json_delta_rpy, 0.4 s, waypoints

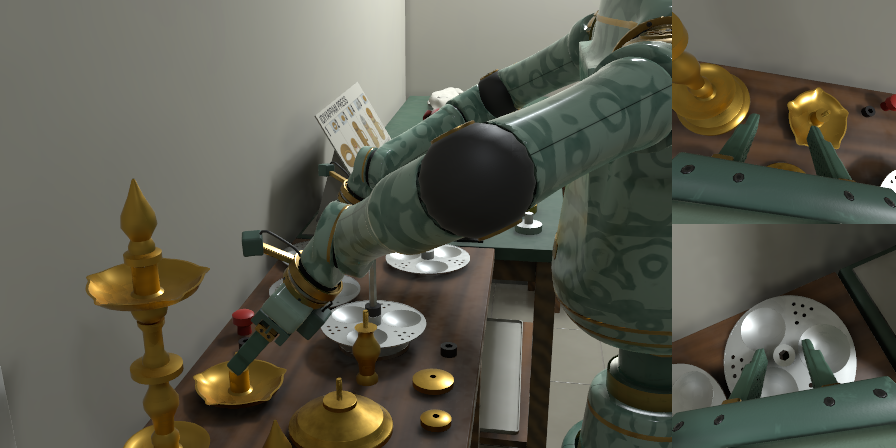R 588 -301 29, 56 -10 -82, -18 -98 0, 44. L 521 284 116, 64 -4 -77, -7 -100 0, 60. Base. Camera 186 1117 593, 24 -91 -33, -97 -24 -4

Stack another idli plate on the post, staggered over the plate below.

{"right": {"position": {"x": -0.2, "y": -0.1, "z": -0.3}, "grip": 0.11}, "left": {"position": {"x": -0.1, "y": 0.1, "z": -0.1}}, "base": {"forward": -0.1, "left": -0.2, "turn_left": 0.0}}
